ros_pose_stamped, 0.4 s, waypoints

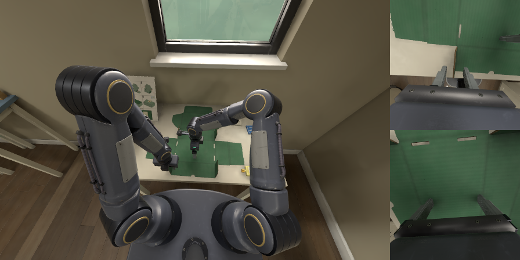R 438 27 15, 0 0 -100, 100 0 0, 110. L 293 154 60, 6 -1 -100, -1 -100 0, 40. Base. Head 3 54. Camera 44 4 750, 59 4 -81, 6 -100 0
right_pose: {position: {x: 0.4383, y: 0.0266, z: 0.0149}, orientation: {x: 0.708, y: 0.706, z: 0.000, w: 0.000}}
right_gripper: {position: 0.1097}
left_pose: {position: {x: 0.2931, y: 0.1540, z: 0.0600}, orientation: {x: 1.000, y: -0.007, z: 0.028, w: 0.002}}
left_gripper: {position: 0.0403}
base: {forward: 0.0000, left: 0.0000, turn_left: 0.000}
head: {pan: 0.061, tilt: 0.943}

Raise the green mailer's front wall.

right_pose: {position: {x: 0.4382, y: 0.0265, z: 0.0073}, orientation: {x: 0.709, y: 0.705, z: 0.000, w: -0.001}}
right_gripper: {position: 0.1100}
left_pose: {position: {x: 0.2937, y: 0.1537, z: 0.0596}, orientation: {x: 1.000, y: -0.007, z: 0.027, w: 0.003}}
left_gripper: {position: 0.0003}
base: {forward: -0.0001, left: 0.0001, turn_left: 0.000}
head: {pan: 0.060, tilt: 0.943}
